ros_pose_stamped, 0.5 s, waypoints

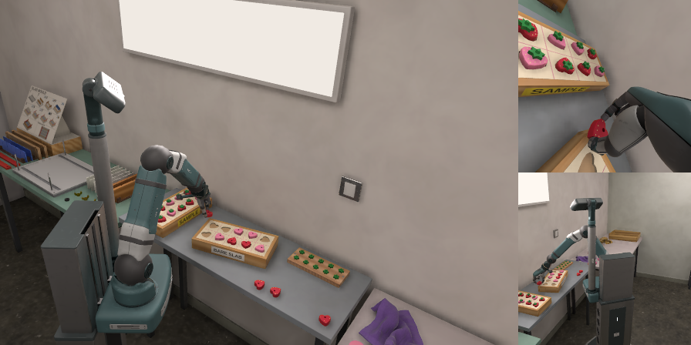R 244 539 98, 18 -1 -98, 10 99 0, 22, tips 16 21 124, 16 72 125, 6 43 68. Camera 366 -966 1081, 6 89 -46, 100 -4 6
pose: {position: {x: 0.2444, y: 0.5389, z: 0.0977}, orientation: {x: 0.051, y: 0.995, z: -0.003, w: 0.091}}
gripper: {position: 0.0219}
thumb: {thumb_x: 0.0155, thumb_y: 0.0207, thumb_z: 0.1242}
index: {index_x: 0.0155, index_y: 0.0717, index_z: 0.1253}
middle: {middle_x: 0.0064, middle_y: 0.0434, middle_z: 0.0683}

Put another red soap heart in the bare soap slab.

pose: {position: {x: 0.2745, y: 0.4932, z: 0.0817}, orientation: {x: 0.085, y: 0.992, z: -0.007, w: 0.092}}
gripper: {position: 0.0072}
thumb: {thumb_x: 0.0162, thumb_y: 0.0259, thumb_z: 0.1235}
index: {index_x: 0.0161, index_y: 0.0657, index_z: 0.1244}
middle: {middle_x: 0.0064, middle_y: 0.0445, middle_z: 0.0639}
